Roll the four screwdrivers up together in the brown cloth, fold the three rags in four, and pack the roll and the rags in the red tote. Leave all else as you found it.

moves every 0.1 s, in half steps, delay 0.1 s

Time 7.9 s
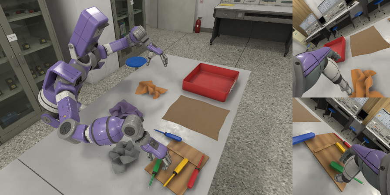C536 R503683374500600500594500465049t515515624i521579625m504579626r488579622e409653393 L507640526500600500401500517096t515512623i521394624m504394625r488393622e463622597

hold
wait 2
Rt500506500i500495500m500493499r500494500
Rt500512500i500489500m500488499r500489500
Rt500512500i500488500m500487499r500488500
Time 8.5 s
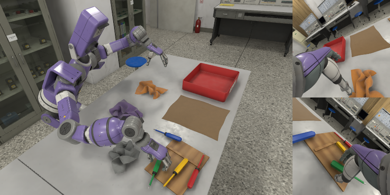C536 R503684374500600500594500465047t515516624i521578625m504577626r488578622e408654393 L507640526500600500401500517096t515512623i521394624m504394625r488393622e463622597

Rt500510500i500489500m500488500r500488500
Rt500509500i500490500m500496500r500494500
Rt500507500i500496500m500496500r500494500
Rt500499500i500500499m500499500r500496500
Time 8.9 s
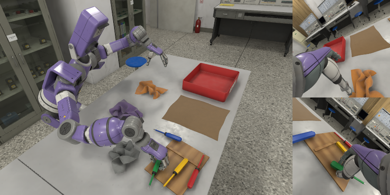C536 R503684374500600500594500465020t515529625i521563626m504564625r488563622e408654393 L507640526500600500401500517096t515512623i521394624m504394625r488393622e463622597

Rt501506498i500496499m500497499r500495500
Rt501515495i500491497m500495498r500497499
Rt501521493i499489497m500494498r500497499
Rr500497499
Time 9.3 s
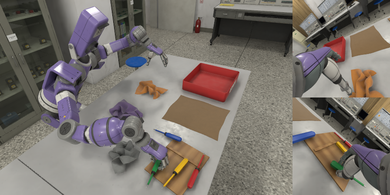C536 R503684374500600500594500465018t516529624i521562625m504562625r487560622e408654393 L507640526500600500401500517096t515512623i521394624m504394625r488393622e463622597

Rt501521493i499488496m500494498
hold
Rr501497499
Rt500520493m501494498
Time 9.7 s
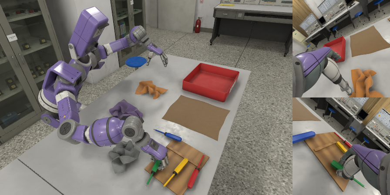C536 R503684374500600500594500465017t516530624i520563625m503562625r487560622e408654393 L507640526500600500401500517096t515512623i521394624m504394625r488393622e463622597

R500496500
R500486500
R500474500
R500468500500502500500
R502464504500510500500
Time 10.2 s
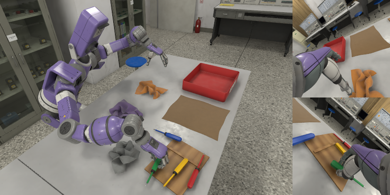C536 R503680374500600500593500464017t516530624i520563625m504562625r488560622e409653393 L507640526500600500401500517096t515512623i521394624m504394625r488393622e463622597

R502460508500520500500
R501458512500526500500
R501460512500530500500
R501466512500528500500
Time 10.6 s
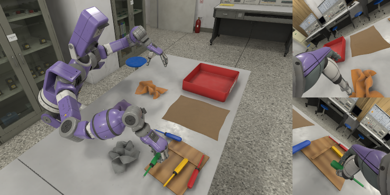C536 R503672375500600500587500451017t516530624i520563625m504562625r488560622e411651393 L507640526500600500401500517096t515512623i521394624m504394625r488393622e463622597

R501474510500522502500
R500484506500514502500
hold
R500498502
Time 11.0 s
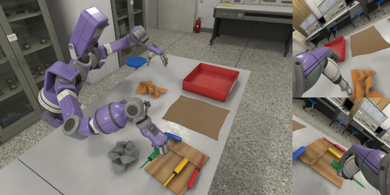C536 R503667377500600500579500439017t516530624i520563625m504562625r488560622e415649394 L507640526500600500401500517096t515512623i521394624m504394625r488393622e463622597

Rt499520493
hold
B500500503
B499499513
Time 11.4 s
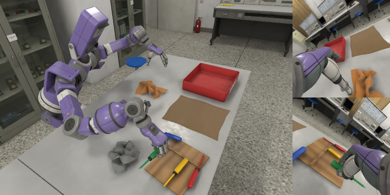C536 R503667378500600500580500439017t516530624i520563625m504562625r488560622e415649395 L507640526500600500401500516096t515512623i521394624m504394625r488393622e463622597

B497499528
R500500500 B495498543
B494497555
B494496566
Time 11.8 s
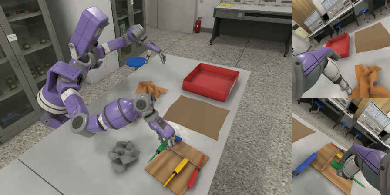C536 R513667390500600500585501447017t516530624i520563625m504562625r488560622e422649398 L504640539500600500400500508096t515512623i521394624m504394625r488393622e456622603

B493495572
B492495576
B492495577
R498498500500500498500 B493496574
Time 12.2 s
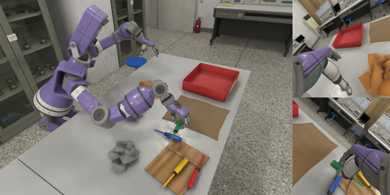C536 R535667426499600500595501468017t516530624i520563625m504562625r488560622e446649414 L491640569500600500401500484096t515512623i521394624m504394625r488393622e427622622

Rt498520493 B494496568
B495497558
B495497548
B496498534
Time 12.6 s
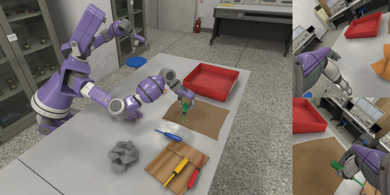C536 R545667454500600500599500484017t515530624i520562625m504562625r488560622e457649426 L478640587500600500405500468096t515512623i521394624m504394625r488393622e409622629

B498499518
hold
hold
hold
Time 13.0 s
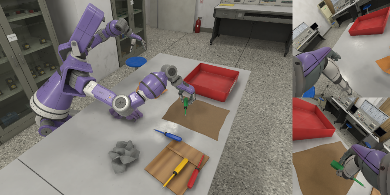C536 R546667462500600500599500488017t515530624i520562625m504562625r488560622e462649432 L474640592500600500407500464096t515512623i521394624m504394625r488393622e400622631

hold
R500500500
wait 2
R508504504500504500500
R517508511500510500500
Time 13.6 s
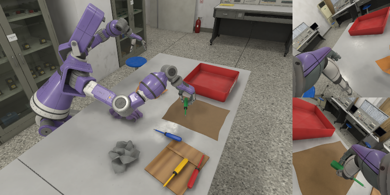C536 R546667462500600500599500488017t515530624i520562625m504562625r488560622e461649431 L474640592500600500407500464096t515512623i521394624m504394625r488393622e400622631

R533516520500516500500
R543522522500522500500
R551526529500526500500
R553526531498528500500
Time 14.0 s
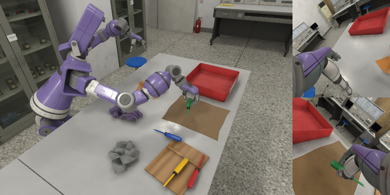C536 R555672467500600501596501473017t515530624i520562625m504562625r488560622e467649442 L474640592500600500407500464096t515512623i521394624m504394625r488393622e400622631

R553526531498528498500
R549526528498528498500
R539524522500522498500
R527520513500514500500
